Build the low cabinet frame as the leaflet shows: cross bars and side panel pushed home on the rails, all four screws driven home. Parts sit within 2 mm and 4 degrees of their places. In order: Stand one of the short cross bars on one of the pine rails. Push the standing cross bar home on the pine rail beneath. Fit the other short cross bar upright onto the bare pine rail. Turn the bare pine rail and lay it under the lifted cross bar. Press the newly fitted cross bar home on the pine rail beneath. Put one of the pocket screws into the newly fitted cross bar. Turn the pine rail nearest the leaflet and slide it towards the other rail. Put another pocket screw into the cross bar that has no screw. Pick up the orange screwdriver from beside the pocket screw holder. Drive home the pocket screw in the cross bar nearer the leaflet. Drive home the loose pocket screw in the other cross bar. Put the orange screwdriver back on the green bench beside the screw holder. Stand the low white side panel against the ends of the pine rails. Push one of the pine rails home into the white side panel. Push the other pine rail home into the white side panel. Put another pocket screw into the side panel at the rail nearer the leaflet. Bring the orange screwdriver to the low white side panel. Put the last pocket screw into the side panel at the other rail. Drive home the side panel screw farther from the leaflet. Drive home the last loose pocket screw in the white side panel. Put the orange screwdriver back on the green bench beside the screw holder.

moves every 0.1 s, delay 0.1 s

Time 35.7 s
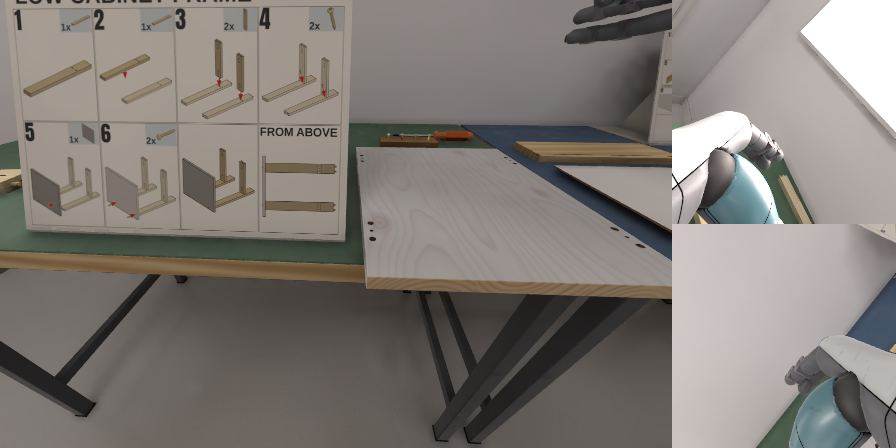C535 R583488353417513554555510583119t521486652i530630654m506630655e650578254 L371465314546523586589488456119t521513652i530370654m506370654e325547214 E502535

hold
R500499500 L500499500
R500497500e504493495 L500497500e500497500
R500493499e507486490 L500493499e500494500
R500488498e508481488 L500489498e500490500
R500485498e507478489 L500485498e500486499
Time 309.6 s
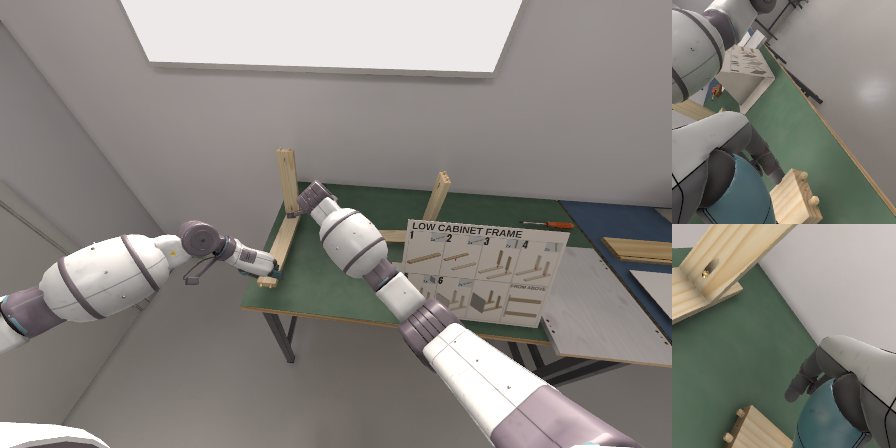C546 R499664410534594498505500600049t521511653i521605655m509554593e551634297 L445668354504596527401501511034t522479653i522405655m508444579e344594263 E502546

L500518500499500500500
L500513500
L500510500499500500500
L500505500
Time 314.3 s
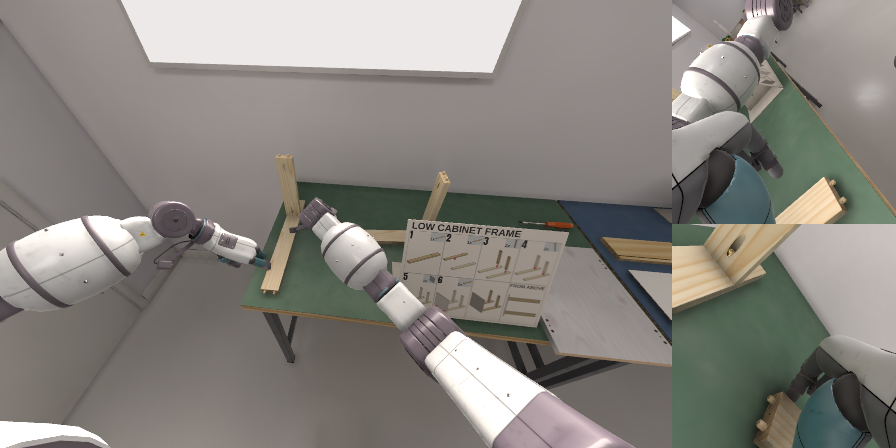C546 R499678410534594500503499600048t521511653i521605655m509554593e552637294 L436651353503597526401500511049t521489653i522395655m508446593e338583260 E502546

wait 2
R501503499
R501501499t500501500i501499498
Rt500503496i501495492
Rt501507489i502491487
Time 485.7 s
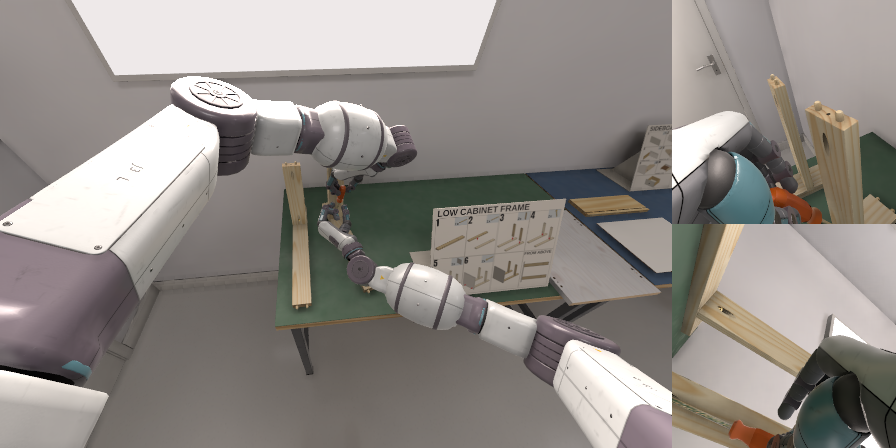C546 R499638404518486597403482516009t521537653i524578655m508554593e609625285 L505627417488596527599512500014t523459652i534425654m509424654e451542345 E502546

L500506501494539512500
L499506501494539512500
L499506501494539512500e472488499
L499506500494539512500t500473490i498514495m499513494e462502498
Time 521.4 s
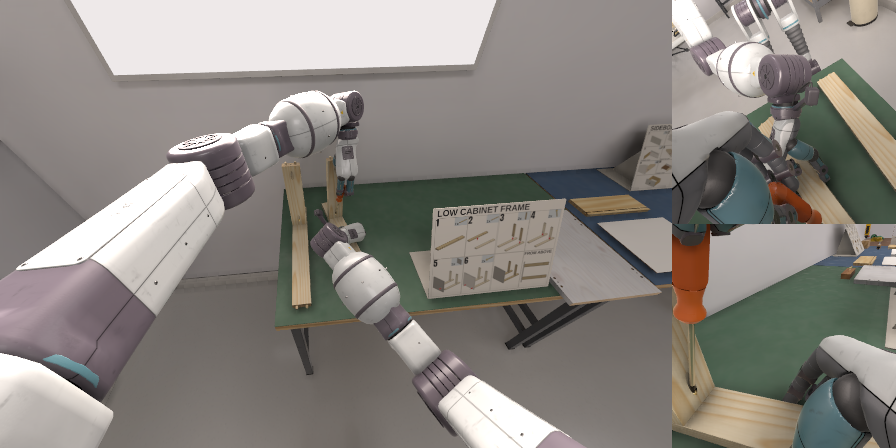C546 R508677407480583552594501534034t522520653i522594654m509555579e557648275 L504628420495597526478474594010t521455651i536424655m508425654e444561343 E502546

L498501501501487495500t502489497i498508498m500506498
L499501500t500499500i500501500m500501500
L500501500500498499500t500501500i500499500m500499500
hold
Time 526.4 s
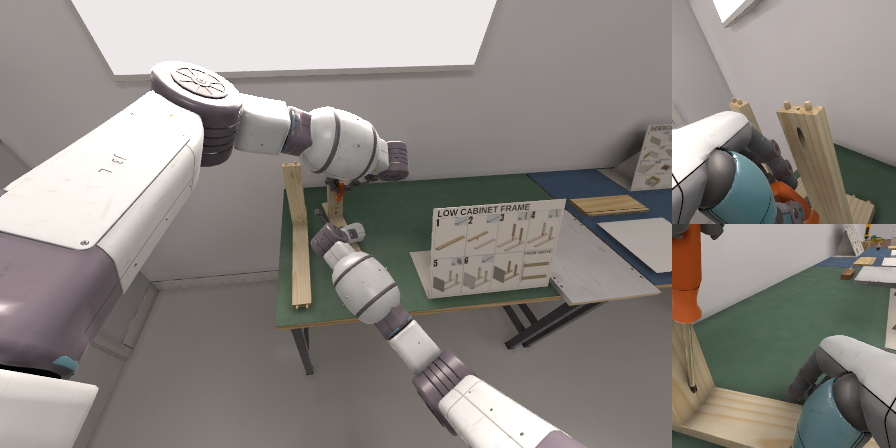C546 R508678407481583552594500534034t522520653i522594655m509555579e557648275 L504629419488594531590524463009t528456652i534421655m508431652e445538345 E502546

L499503500495540513500e459498498
L499503500495541512500
L498503501495541512500
L498503501495541512500m501499501
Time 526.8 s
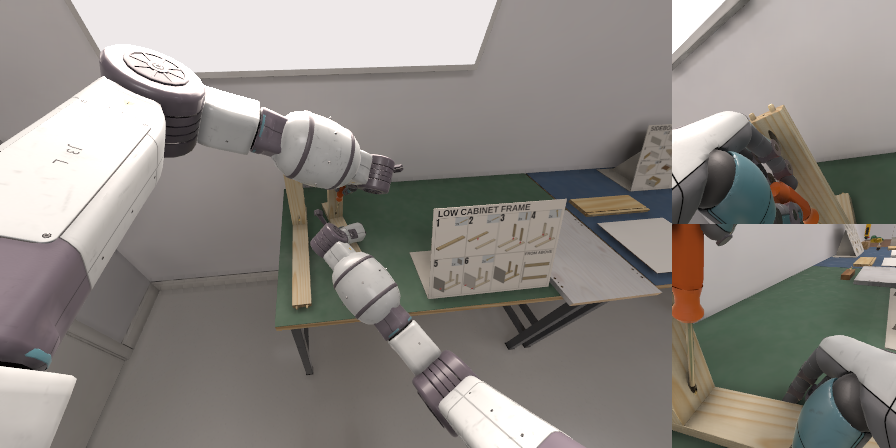C546 R508677407481583552594500534034t522521653i522594655m509555579e558649275 L504629418487594531552533421010t526456652i534421655m508431652e433533343 E502546

L500503500495541512500
L499503500495541512500
L498503500494541512500e466485490
L498503500494538511500e463495490
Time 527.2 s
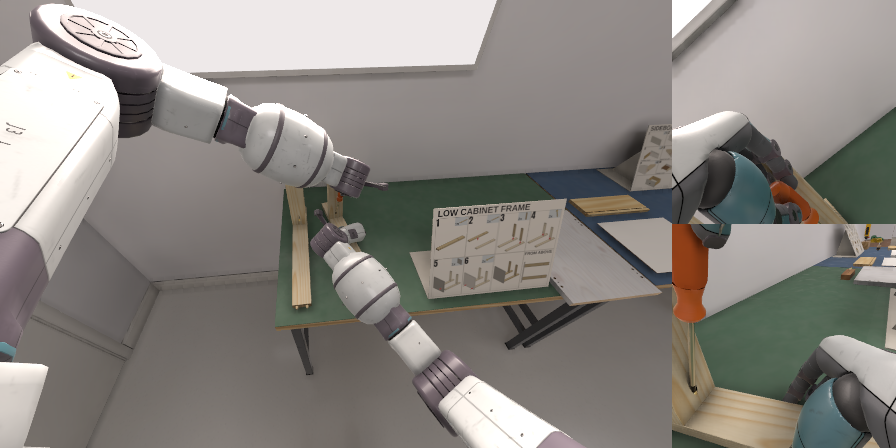C546 R508677407481583552594500534034t522520653i522594655m509555579e557649275 L504629419487594532497532405010t526456652i534421655m508431652e421523341 E502546

L498502501496526506500
hold
hold
L501503500
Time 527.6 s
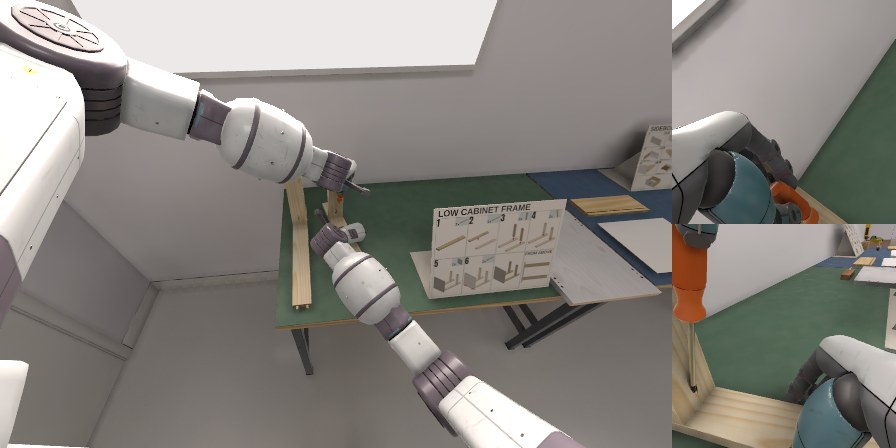C546 R508677407481583552594500534034t522520653i522594655m509555579e558649275 L503629419488594532468527409010t525456652i534421655m508430652e412521338 E502546

L501503500499501500500
L499503500500495498500
L498502499501485494500
L498501498502480493500
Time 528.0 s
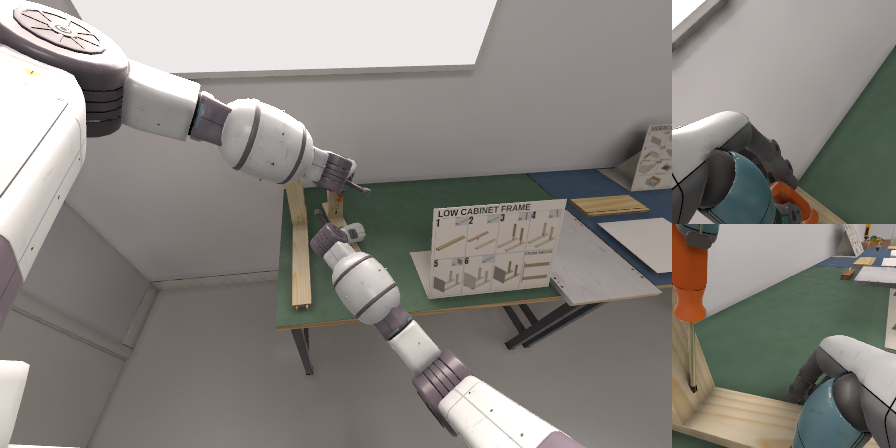C546 R508677407481583552594500534034t522520653i522594655m509555579e557649275 L503629418488594532473528408010t524456652i535421655m508430652e412522338 E502546

L500499498502481494500
L501496498501486495500
L502491497500491497500t494482493i496517494m502503500
L501488493501488495500m501506498
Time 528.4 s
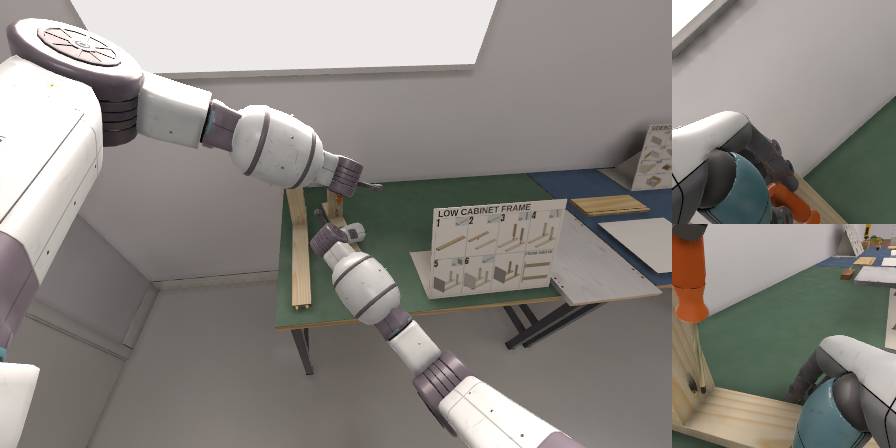C546 R508677407481583552594500534034t522520653i522594655m509555579e557649274 L503627417489594532498531405010t514455651i535424655m508425654e414526339 E502546

L500485487503479490500t502484495m501508498
L497488483505466483500t505484495i496514495m500510497
L495492483505455478500t508483495
L492498488505447475500
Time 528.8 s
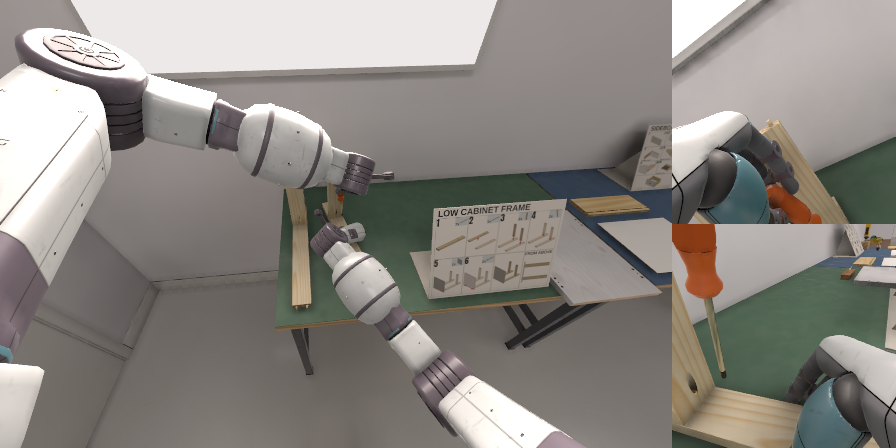C546 R508677407481583552594500534034t522520653i522594655m509555579e557649275 L503622412494594533535533412009t509455651i535427654m508424655e415528340 E502546

L490501492503445474500t510482495i497513495m500510496
L490503495502444474500
L489502497500444474500t511482495e513529502
L490503498499445474500e511525501
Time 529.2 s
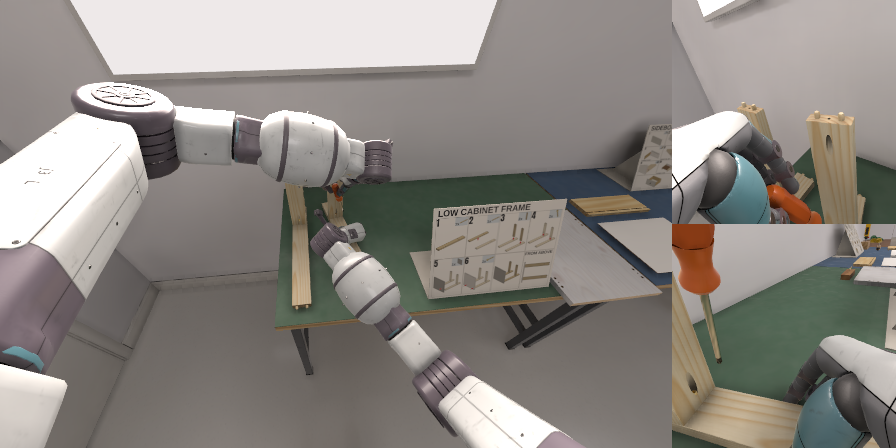C546 R508677407481583552594500534034t522520653i522594655m509555579e557649274 L499622409504593536593510465010t511455651i535426654m508424655e420542341 E502546

L492501499498445474500t512481494i496514494e506525499
L493503499496446474500
L494501500495446474500
L495501501494446475500t510480494i495516494
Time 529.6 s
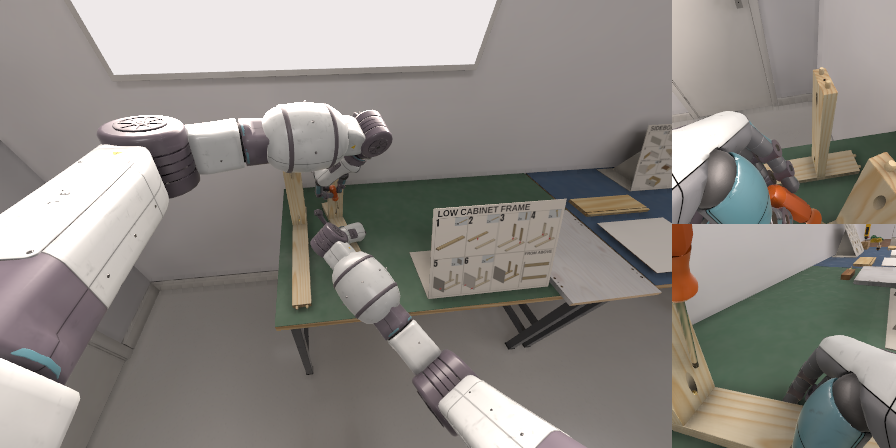C546 R508677407481583552594500534034t522520653i522594655m509555579e557648275 L497622409510591539589474537011t515456652i535425654m508425655e422553342 E502546

L496501501493446476500
L498500502493446477500t510480493i496517494m500507497
L499499503493447477500
L501499503493447478500
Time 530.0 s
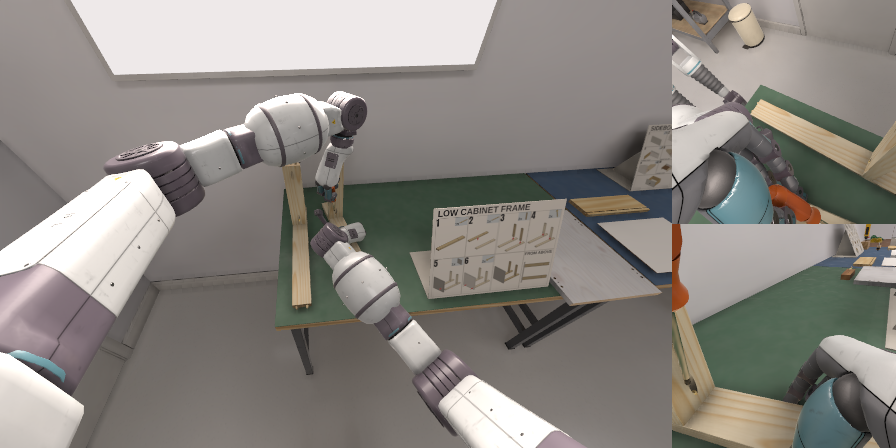C546 R508677407481583552594500534034t522520653i522594655m509555579e557648275 L496622409510591540528459587012t518457652i535423655m508427654e419564339 E502546

L502499503493446479500
L504499503494446480500i495519493
L505498504494446481500
L507498504495446482500
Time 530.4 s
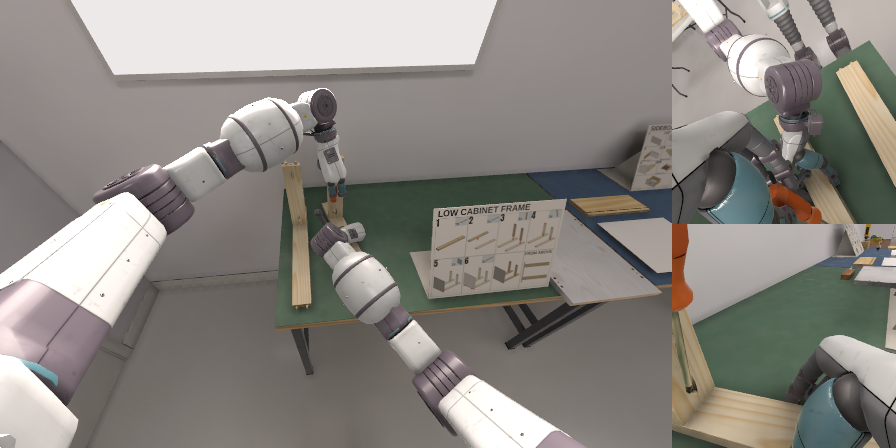C546 R508677407481583552594500534034t522520653i522594655m509555579e557648275 L497622410506592538452469582012t519457652i535423655m508427654e411573335 E502546

L508498504496446483500
L510499503497447485500
L511499503499448486500t508479493e485538477
L512499504500452488500e503554476
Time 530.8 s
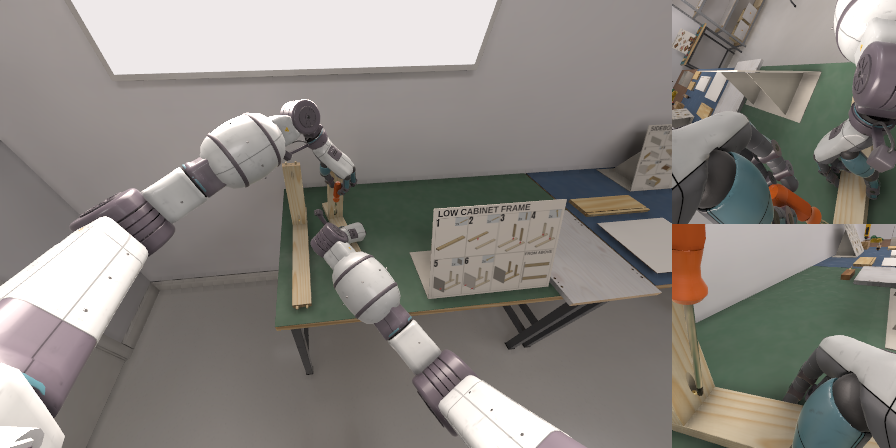C546 R508677407481583552594500534034t522521653i522594655m509555579e558648275 L501621412497594534404487527012t519457652i535423655m508427654e401582328 E502546

L512503506501458492500e513549482
L510505510502468496500e513527491
L504507513502483498500
L499509511
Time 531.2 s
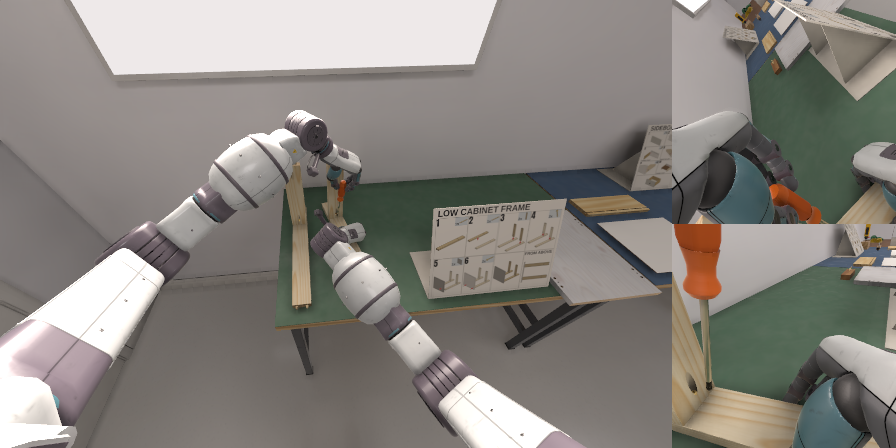C546 R508677407481583552594500534034t522520653i522594655m509555579e557649275 L504622414488595531403496475012t521457652i535423655m508427654e404598322 E502546

L497507507
L499503502501500500500
hold
hold
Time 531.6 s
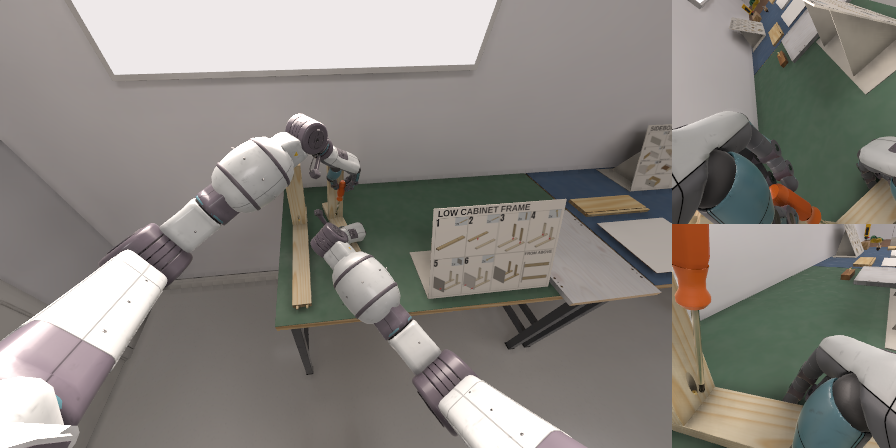C546 R508678407481583552594500534034t522520653i522594655m509555579e557648275 L504625417488594531404497473012t521457652i535423655m508427654e405599322 E502546

hold
L500502501504500500500
L501504502507500500500
L500505503t507479493i496521492
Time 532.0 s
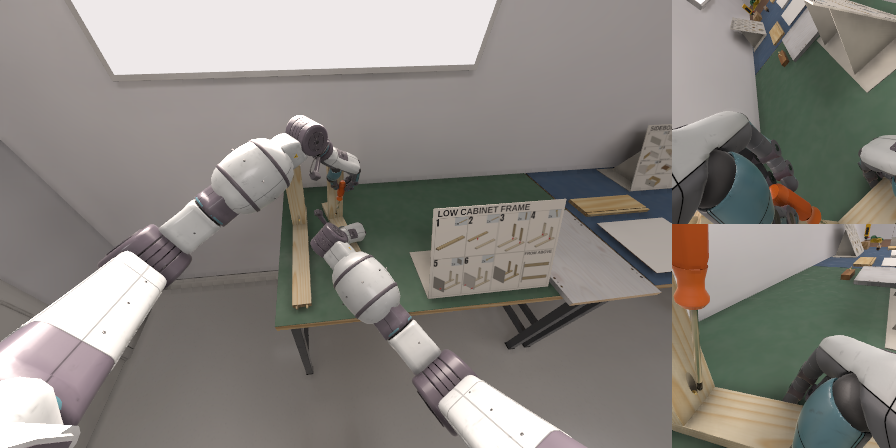C546 R508678407481583552594500534034t522520653i522594655m509555579e557648275 L504625417488593534404498473012t521457652i535423655m508427654e404600321 E502546

L499504504
L499502503501500500500
hold
hold
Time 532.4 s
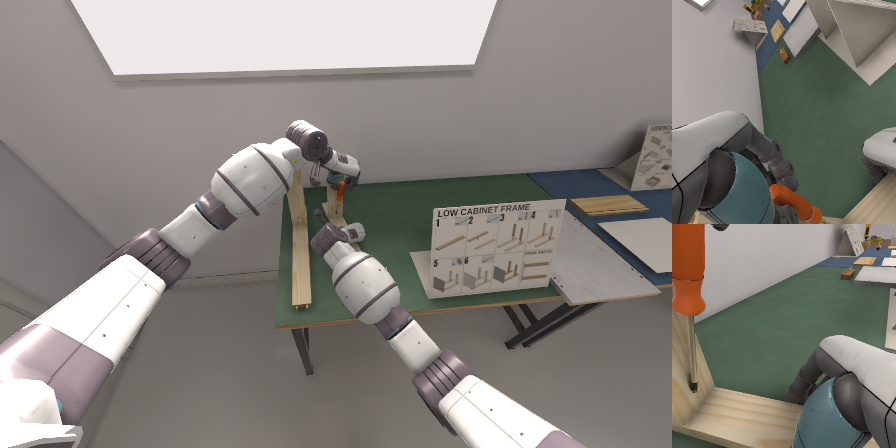C546 R508678407481583552594500534034t522520653i522594655m509555579e557648275 L503627418488592537404499473012t521457653i536423655m508427654e404601320 E502546

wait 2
L499502501
L499503502501500501500t507476491i494522491m501506497
L499504502t508475491i494523491
L500504501501500500500t508473490i494525490m500508496
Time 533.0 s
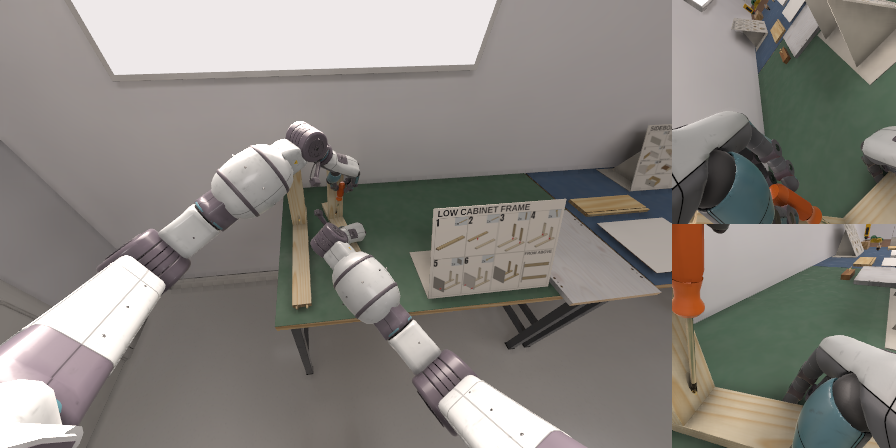C546 R508678407481583552594500534034t522520653i522594655m509555579e557648275 L503627419488592538404498473012t521457652i535423655m508427654e403602320 E502546

L500505501i496524491m500508497
L500505501500501500500
L499505502499505502500
L499507502499510503500t505473490i494525490m500506497
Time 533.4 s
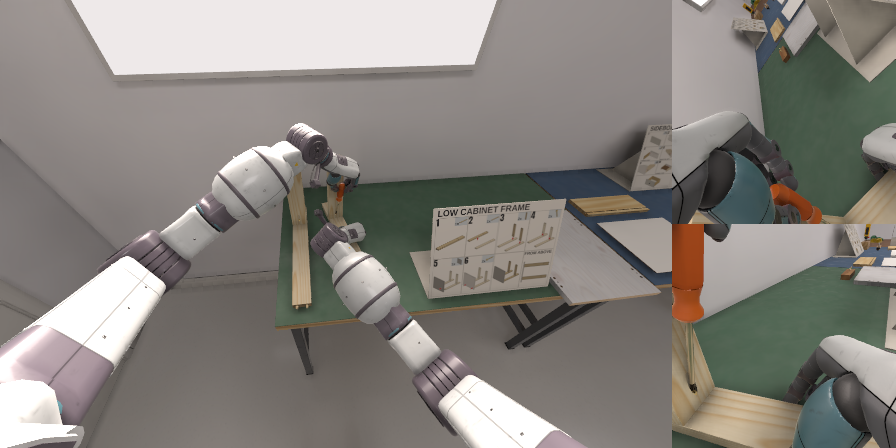C546 R508678407481583552594500534034t522520653i522594655m509555579e557648275 L503628419488591539404499474012t523458653i535423655m509429654e404602320 E502546

L499507502498517506500
L499507502497523508500
L499507504495531511500t503472490i496524491
L499506505494536513500
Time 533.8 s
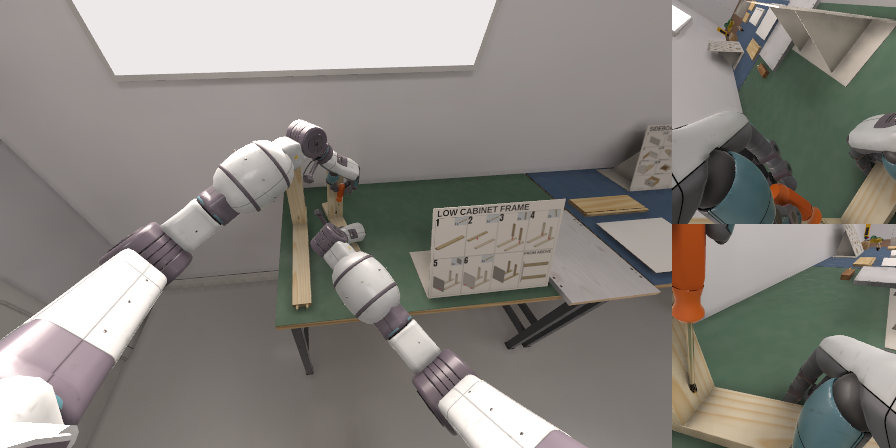C546 R508678408481583552594500534034t522521653i522594655m509555579e557648276 L504629419490591539401491494012t524458653i533422655m508430654e405598323 E502546

L499506505494539514500
L500507504494540514500
L500507504494541514500
L500507504494540514500t501473490i497524491
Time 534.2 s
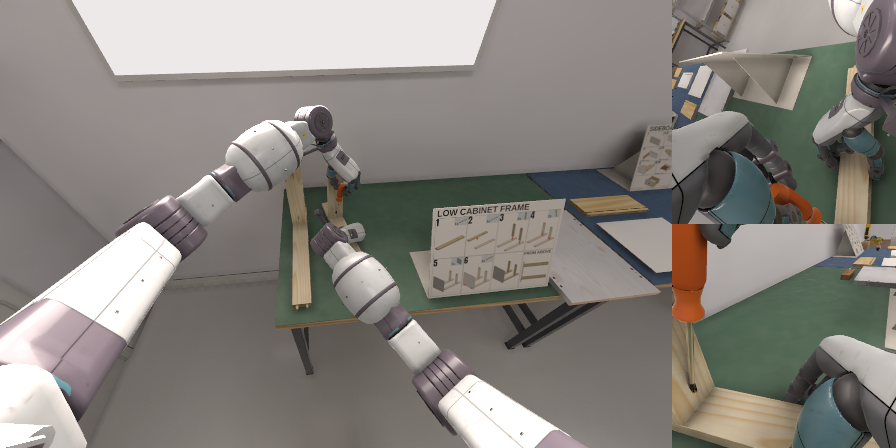C546 R508678408481583552594500534034t522521653i522594655m509555579e557648276 L504629420494592538414476545011t525458653i533422655m508430653e415587332 E502546

L500507504494540515500
L500507504495540515500
L501508504495540515500t501472489i497519494m500510494e547468514
L500508503495540515500e546467512
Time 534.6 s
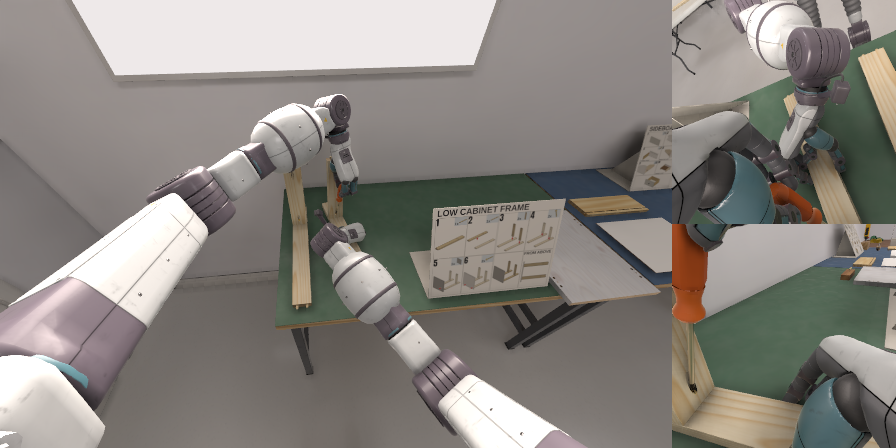C546 R508678408481583552594500534034t522520653i522594655m509555579e557648276 L504629420497594534457468584011t524457653i535423655m508429654e432575340 E502546

L500508504495540515500e544467509
L499508503494540515500e541473506
L499508503495540515500e537476504
L499508503495540515500e530483501
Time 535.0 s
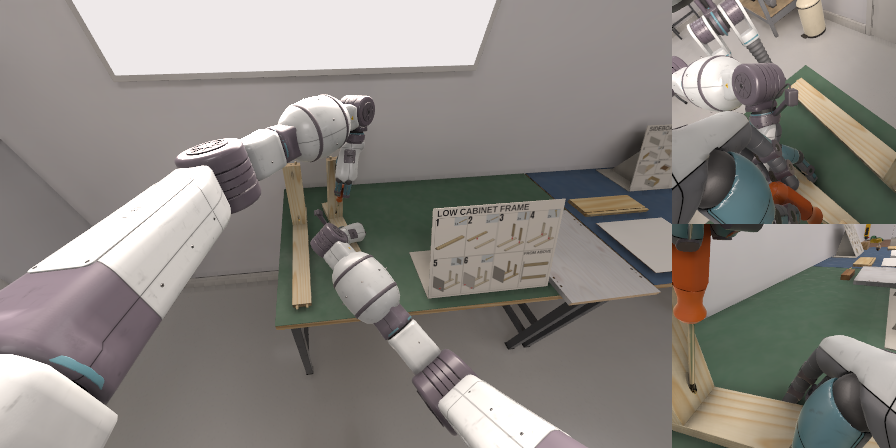C546 R508678408481583552594500534034t522520653i522594655m509555579e557648276 L505629420496595530514471595011t524456652i536422655m509428653e448562343 E502546

L499508503495540514500e523488500
L500508502495540514500e516485501
L499508502495541514500e508483501
L498508502495541514500e501484502
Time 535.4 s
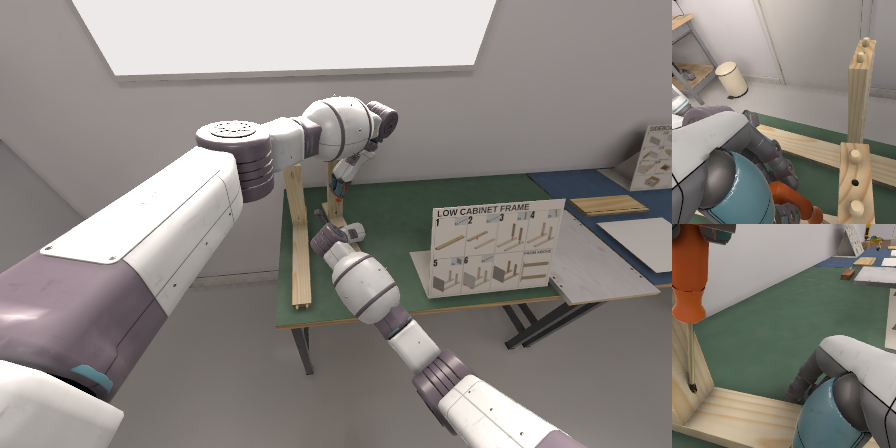C546 R508678408481583552594500534034t522520653i522594655m509555579e557648276 L505629419493596526566485574011t524456652i536422655m509428653e457555344 E502546

L498509501495540514500
L499509501495540514500
L499508502495541513500
L498509502494541513500
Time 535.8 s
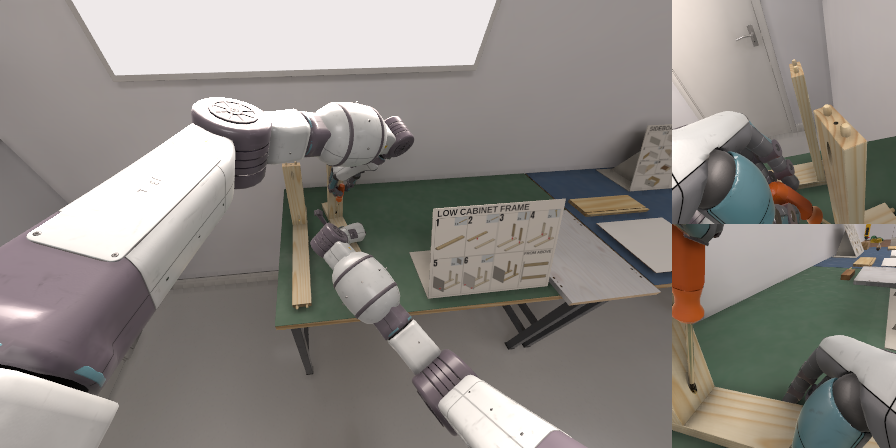C546 R508678408481583552594500534034t522520653i522594655m509555579e557648276 L505629419488596525596504528011t524456652i536422655m509428653e455548345 E502546

L498509501495541513500
L498509501495540513500e477486501
L497509501494540513500e474485500
L497509501494541513500e472485499
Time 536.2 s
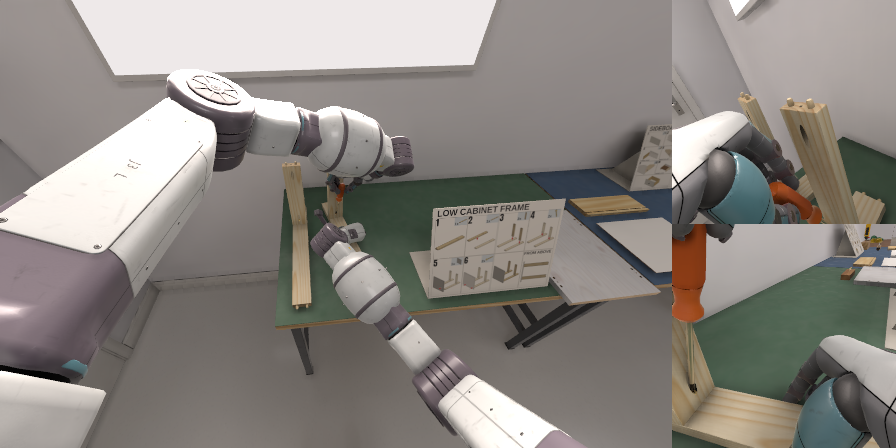C546 R508678408481583552594500534034t522520653i522594655m509555579e557648276 L505629419485595527593523472011t524456652i536422655m509428653e448539345 E502546

L497509501494541513500e465490498
L497509500494541513500e463491498
L496509501494541512500
L496508502494541512500
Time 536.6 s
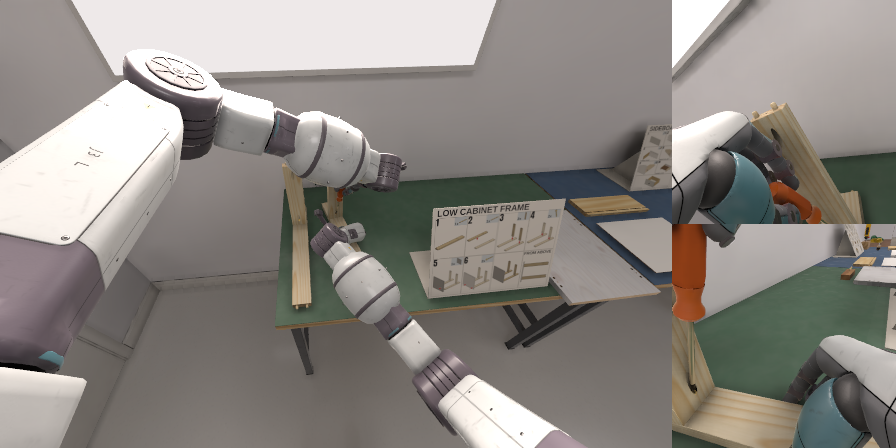C546 R508678408481583552594500534034t522520653i522594655m509555579e557649275 L504629418481594529559534427011t524456652i536423655m509428653e437533344 E502546

L496507502494540512500
L497508501494540513500
L496507501494541513500e466485491
L496506501494538512500e462495490
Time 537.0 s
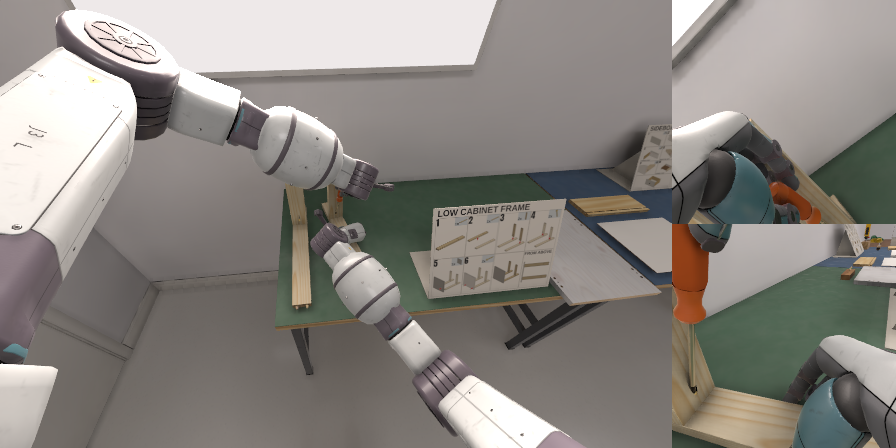C546 R508677407481583552594500534034t522520653i522594655m509555579e557649275 L504629418481593533504534406011t523456652i536423655m509428653e425524342 E502546

Rt500529493 L496506501496525507500
L497506501498511502500
hold
Lt497473489m499509496
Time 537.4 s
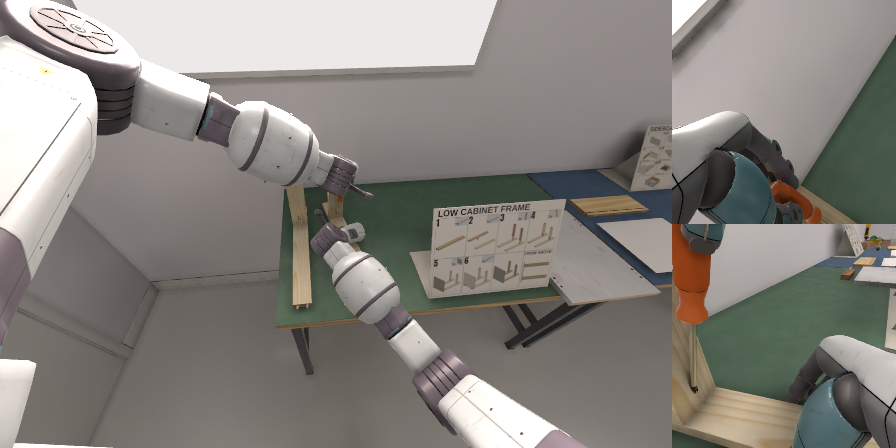C546 R508678408481583552594500534034t522521653i522594655m509555579e558648275 L504629419483592535468528410010t527457652i536422656m509430652e416522339 E502546

L500507501499501500500
hold
hold
L498505500501490497500
